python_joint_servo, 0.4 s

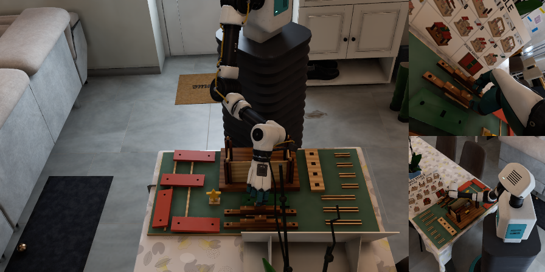R joints 12 30 77 -2 -68 41, 455 -537 106, -12 -12 -98, 71 -71 0, 26, tips 15 26 124, 24 67 125, 6 67 125, -10 40 66, -22 39 59. Torso joints 440. Base. Camera 1121 -1241 1254, -60 45 -66, 66 75 -9
arm.servo_j([0.216, 0.521, 1.346, -0.042, -1.192, 0.719])
arm.gripper.move(0.026)
arm.move_thumb(0.015, 0.026, 0.124)
arm.move_index(0.024, 0.067, 0.125)
arm.move_middle(0.006, 0.067, 0.125)
arm.move_ring(-0.010, 0.040, 0.066)
arm.move_little(-0.022, 0.039, 0.059)
torso.move(0.440)
base.move(0.000, 0.000, 0.000)

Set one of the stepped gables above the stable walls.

arm.servo_j([0.227, 0.493, 1.262, -0.073, -1.119, 0.726])
